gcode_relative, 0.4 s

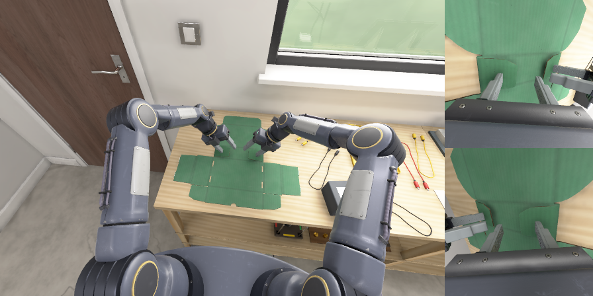R 606 -65 39, 1 53 -85, -2 -85 -53, 60. L 609 46 40, -1 -53 -85, -2 -84 53, 60. Base. Head 6 52. Camera 49 8 766, 61 7 -79, 11 -99 0

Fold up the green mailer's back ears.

T1 G91 G1 X-22.0 Y-42.1 Z26.2 A-12.1 B0.4 C-0.1 S59.5
T2 G91 G1 X-21.4 Y43.6 Z25.5 A12.1 B-0.3 C-0.1 S59.7
